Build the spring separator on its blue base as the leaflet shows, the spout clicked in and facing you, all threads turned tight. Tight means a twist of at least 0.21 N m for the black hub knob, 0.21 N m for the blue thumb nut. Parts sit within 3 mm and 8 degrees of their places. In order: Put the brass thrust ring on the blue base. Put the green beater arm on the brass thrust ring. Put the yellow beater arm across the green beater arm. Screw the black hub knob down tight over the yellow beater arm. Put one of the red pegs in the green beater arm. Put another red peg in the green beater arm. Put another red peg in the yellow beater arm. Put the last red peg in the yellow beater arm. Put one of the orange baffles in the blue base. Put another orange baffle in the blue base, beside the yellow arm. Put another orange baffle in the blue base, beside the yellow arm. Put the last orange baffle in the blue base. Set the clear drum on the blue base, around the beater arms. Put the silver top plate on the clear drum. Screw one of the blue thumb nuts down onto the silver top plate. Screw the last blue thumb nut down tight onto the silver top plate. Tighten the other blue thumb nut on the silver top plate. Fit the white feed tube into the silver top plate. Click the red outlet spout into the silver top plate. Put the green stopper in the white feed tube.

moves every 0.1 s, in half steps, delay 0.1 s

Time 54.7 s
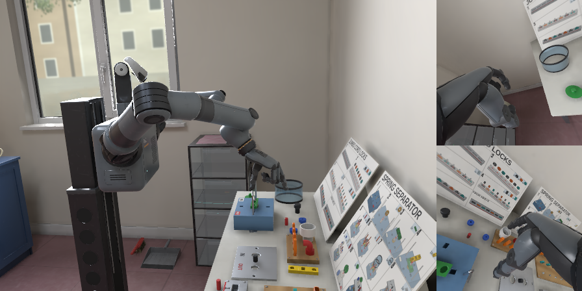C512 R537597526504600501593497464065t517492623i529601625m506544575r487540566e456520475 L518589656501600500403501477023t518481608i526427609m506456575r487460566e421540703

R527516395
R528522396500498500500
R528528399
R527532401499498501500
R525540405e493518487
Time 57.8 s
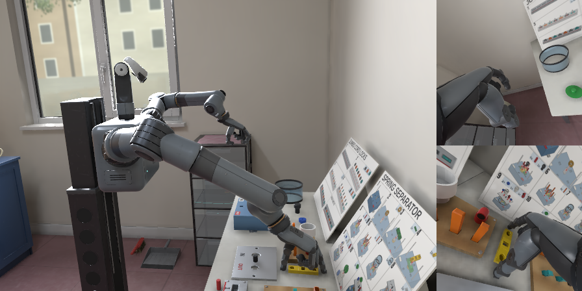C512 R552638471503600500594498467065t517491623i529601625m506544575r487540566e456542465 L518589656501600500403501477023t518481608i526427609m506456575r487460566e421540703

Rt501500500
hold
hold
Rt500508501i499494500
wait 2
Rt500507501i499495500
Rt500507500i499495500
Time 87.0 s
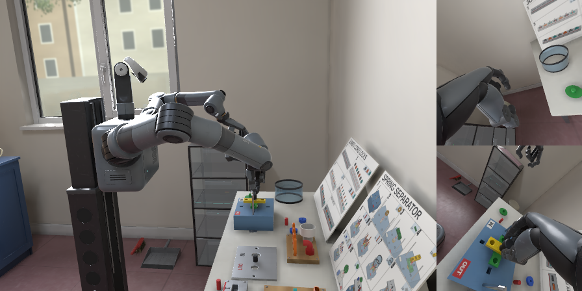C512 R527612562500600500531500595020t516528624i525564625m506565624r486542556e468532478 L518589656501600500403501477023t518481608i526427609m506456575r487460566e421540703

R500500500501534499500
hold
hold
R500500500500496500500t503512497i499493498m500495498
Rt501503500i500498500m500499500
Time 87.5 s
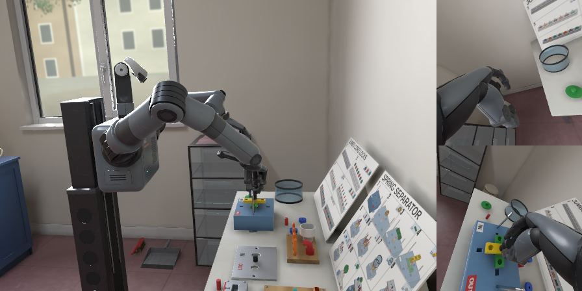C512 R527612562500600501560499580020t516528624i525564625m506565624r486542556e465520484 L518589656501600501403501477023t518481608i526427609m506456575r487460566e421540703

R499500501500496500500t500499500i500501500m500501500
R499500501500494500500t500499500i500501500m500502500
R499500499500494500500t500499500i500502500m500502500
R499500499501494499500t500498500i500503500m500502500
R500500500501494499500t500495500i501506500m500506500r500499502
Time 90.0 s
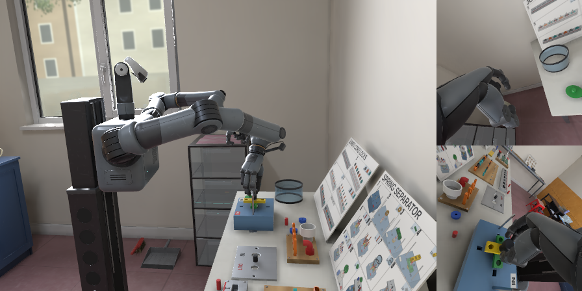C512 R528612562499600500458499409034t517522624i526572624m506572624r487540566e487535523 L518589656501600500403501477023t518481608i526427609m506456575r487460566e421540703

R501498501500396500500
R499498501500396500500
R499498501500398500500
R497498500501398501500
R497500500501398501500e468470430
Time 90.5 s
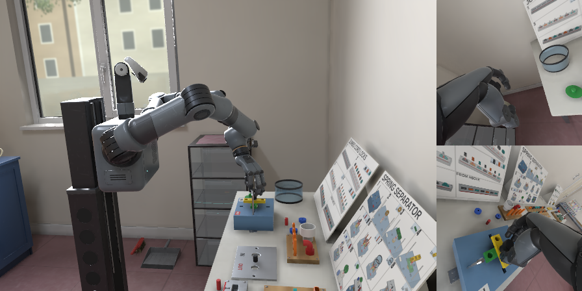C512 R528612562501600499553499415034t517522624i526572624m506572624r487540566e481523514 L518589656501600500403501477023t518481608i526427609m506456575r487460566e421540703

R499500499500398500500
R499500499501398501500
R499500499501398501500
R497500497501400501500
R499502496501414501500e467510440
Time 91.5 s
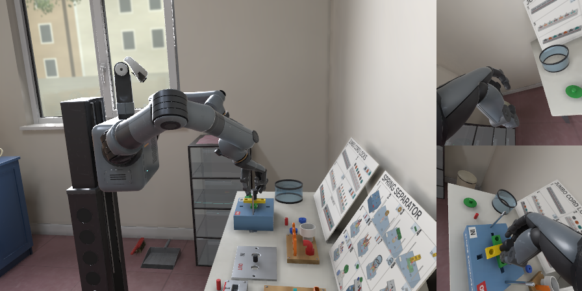C512 R527612562502600500581499559034t517522624i526572624m506572624r487540566e466526480 L518589656501600500403501477023t518481608i526427609m506456575r487460566e421539703

hold
R501500501500504503500t500502500m500499500
R501500499501506501500t500505500i500497500m500495500
R501500499500506500500t500505500
R500500500500506500500t500505500i500497500m500495500
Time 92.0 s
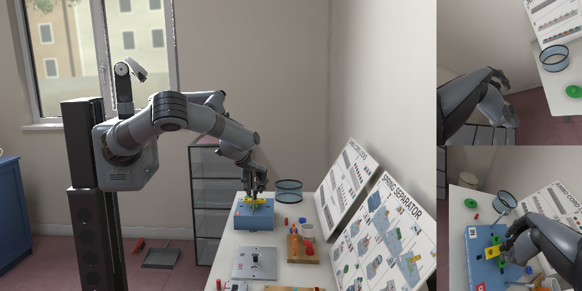C512 R527612562501600501582499557031t517524624i526571624m506570624r487540566e466526480 L518589656501600500403501477023t518481608i526427609m506456575r487460566e421539703

R499500501500504500500t500504500i500497500m500495500
R500500500500508500500t500499500i500497501m500495500
R500500500499532501500i500497501m500501500
R499500501499556501500i500496500
R500500503499568499500i499494500m500501500
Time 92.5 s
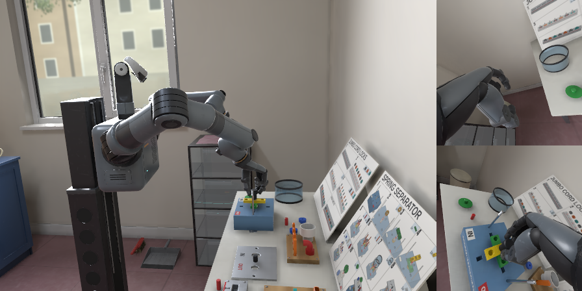C512 R527612562500600501589499546024t517526624i525567625m506566625r487540566e467523482 L518589656501600501403501477023t518481608i526427609m506456575r487460566e421539703

R501498501497582497500t500505499i500497499m500497499
R501500499499596499500t501511497i500495498m500494498r500500498
R501500499499602499500t501516496i499493497m500491497r500500497
R501500499499604499500t502516496i499492498
R501500499499606499500r500500497e535512587
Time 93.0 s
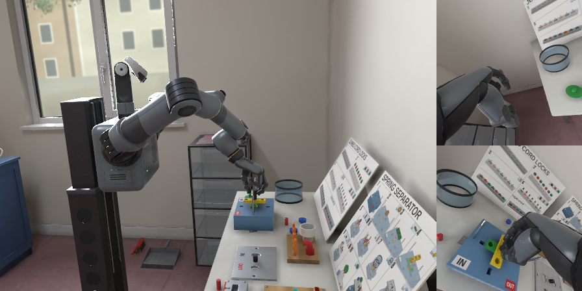C512 R527612563500600500595500468021t517528623i525564624m506565624r487540565e475519499 L518589657501600501403501477023t518481608i526427609m506456575r487460566e421539703

R501500499499604499500r500500497
R500500497497604500500
R500500497497604500500r500500497
R500500497499602499500
R499500499499602499500
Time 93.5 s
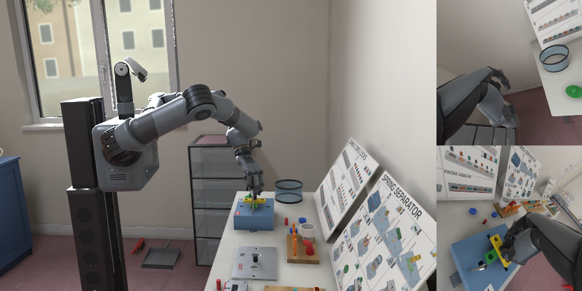C512 R528612562500600499524499403020t517528623i525564625m506565625r487540560e483526519 L518589656501600501403501477023t518481608i526427609m506456575r487460566e421539703

R497500497500602500500r500501498
R497500497500602500500e514546511
R497500497500602500500
R497500497500602500500t501515496r500501499
R496500499500604500500
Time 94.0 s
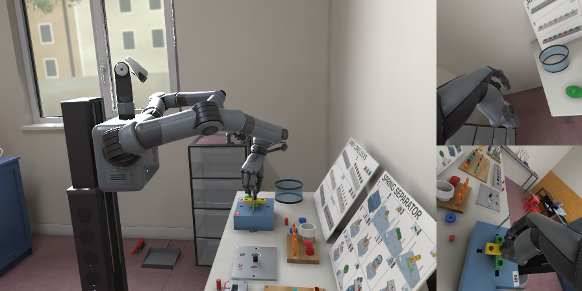C512 R528612562499600499433499426020t517528623i525564625m506565625r487541558e488539523 L518589656501600500403501477023t518481608i526427609m506456575r487460566e421540703

R497500500499604499500
R497500500499602499500
R497500500501602499500e490506429
R497500500501604499500
R497500500500604500500
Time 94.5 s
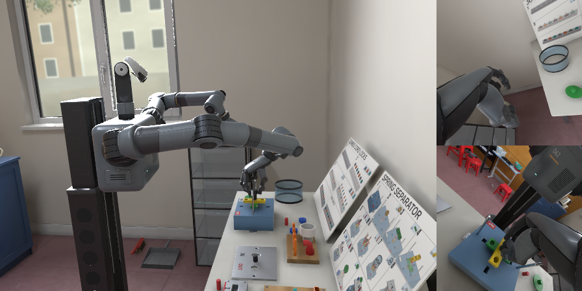C512 R528612561499600500401499515020t517528623i525564625m506565625r487542557e488546510 L518589656501600500403501477023t518481608i526427609m506456575r487460566e421540703

R499500501500604500500
R499500501500604500500
R499500501500604500500
R499500501500604500500
R499500501501604499500
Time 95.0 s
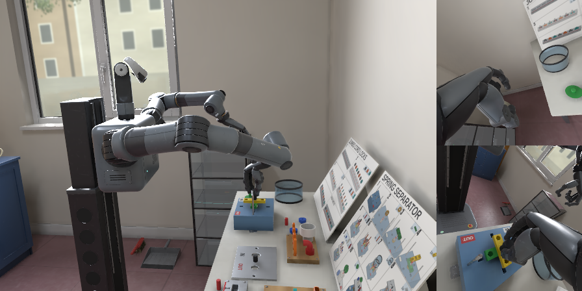C512 R527612562499600500458500591020t517528623i525564625m506565625r487542557e478543487 L518589656501600500403501477023t518481608i526427609m506456575r487460566e421540703

R500500503500604497500
R500500503499600499500
R500502503500594500500
R501500501501566499500
R500500500499528499500
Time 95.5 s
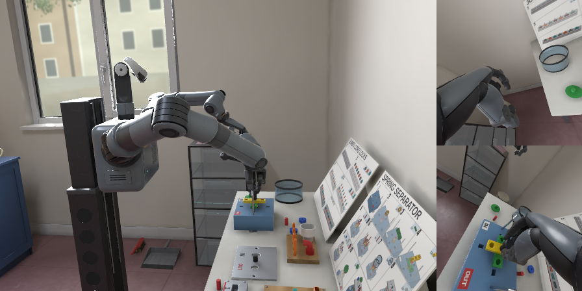C512 R527612562500600501550499587020t516528623i525564625m506565624r487542557e466527479 L518589656501600501403501477023t518481608i526427609m506456575r487460566e421540703

hold
R501500499
Rt501512497i500494498m500494498r500501499
Rt501510497i500495498
Rt501507499i500497499m500496499
R501500499500498500500t500502500i500499500m500499500r500499501
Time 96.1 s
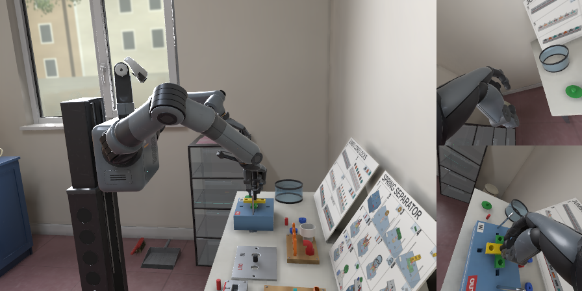C512 R527612562501600501560499580020t516528623i525564625m506565625r486543556e466522482 L518589656501600500403501477023t518481608i526427609m506456575r487460566e421540703

R501500499500496500500t500499500i500501500m500501500
R501500499500494500500i500501500m500502500
R500500500500494500500t500499500i500502500m500502500
R500500500500494500500t500498500i500502500m500503500
R500500500500494500500t500495500i501506500m500504500r500499502
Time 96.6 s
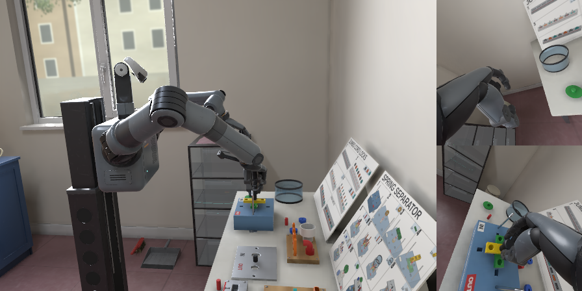C512 R527612562501600501557499582024t516526624i525566625m506567625r487542557e466523481 L518589656501600500403501477023t518481608i526427609m506456575r487460566e421540703

R499500499500496500500r500499505
R499500499500482500500t500498500r500499505
R500500500501444501500i500501500r500499506
R503502497501412501500r500499505
R503502494501398501500e540568514
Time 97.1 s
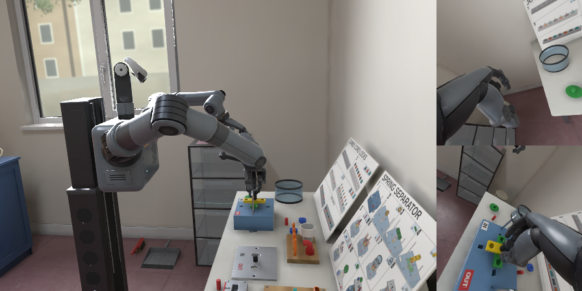C512 R527612562500600500538500593033t516522624i526572625m506571625r487541563e467531478 L518589657501600500403501477023t518481608i526427609m506456575r487460566e421540703

R501500499501396501500r500500502
R500500503501396501500
R500500503501396501500
R501500501501396501500
R501500499500396500500
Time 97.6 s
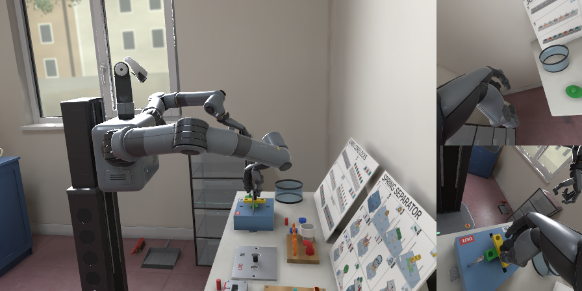C512 R527612561500600501445499583033t516522624i526572625m506571625r487540567e480546489 L518589656501600500403501477023t518481608i526427609m506456575r487460566e421540703

R501500501497396500500e535504598
R500498503497396500500
R500498503497396500500
R501498501499396499500
R501500501499396499500
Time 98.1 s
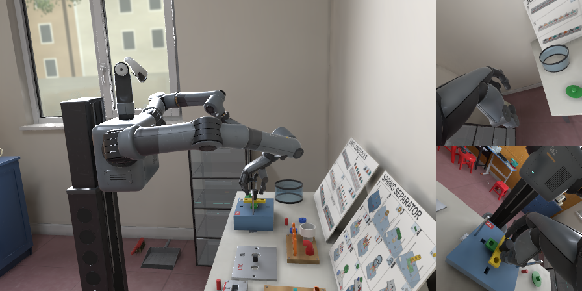C512 R528612562498600501400498500033t516522624i526572625m506571625r487540567e489548512 L518589656501600500403501477023t518481608i526427609m506456575r487460566e421540703

R500500500497396497500
R501498501497396497500e491448535
R501498501499396499500e486434531
R501498501499396499500
R500498500499396499500
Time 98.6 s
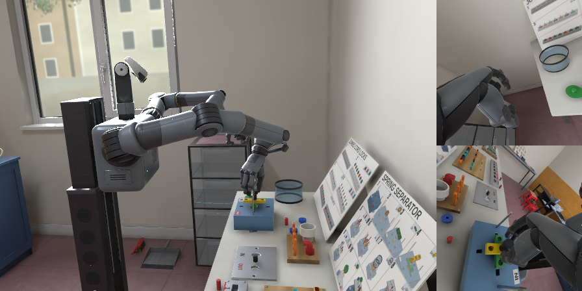C512 R528613562499600500444500417033t516522624i526572625m506571625r487540567e488537524 L518589656501600500403501477023t518481608i526427609m506456575r487460566e421540703

R500498500500396500500
R500498500500398500500
R499498501500398500500
R499498501500398500500
R499498501500398500500
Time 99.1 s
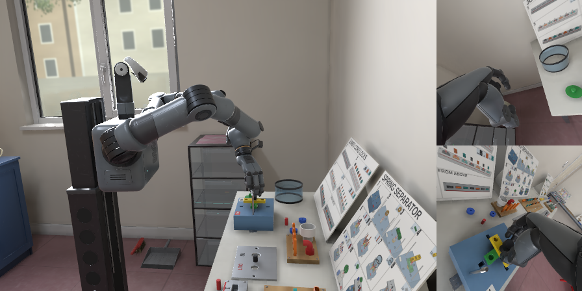C512 R528612562500600499539499408033t516522624i526572625m506571625r487540567e482524517 L518589656501600500403501477023t518481608i526427609m506456575r487460566e421540703

R499500499501398501500
R499500499501398501500
R497500497501398501500
R497500497501398501500
R497500497501402501500e461514420
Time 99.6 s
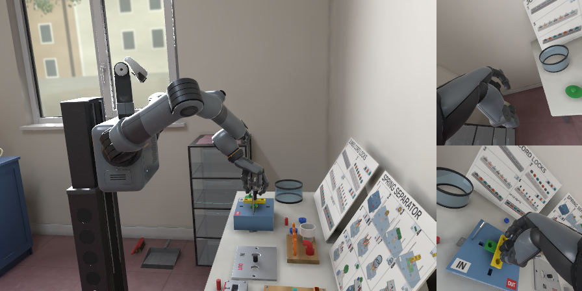C512 R527612563501600499598499481033t516522624i526572625m506571625r487540567e474519496 L518589656501600500403501477023t518481608i526427609m506456575r487460566e421540703

R500500497501416501500
R500502497503430503500
R503502497503442503500
R504500499503466500500
R503500497503488500500
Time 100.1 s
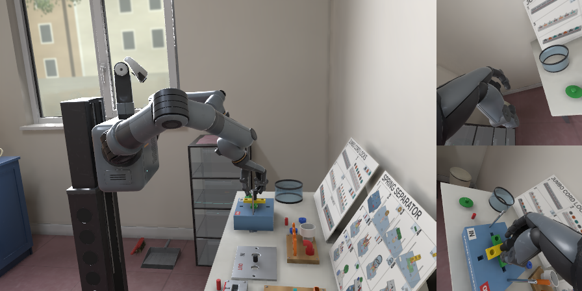C512 R527612563501600499584500555033t516522624i526572625m506571625r487540567e466525480 L518589656501600500403501477023t518481608i526427609m506456575r487460566e421540703

hold
hold
R503500500500504500500t501504500i500497500m500496500
R501500499500506500500t501506500i499494500m500494500
R500500500500506500500m500494500
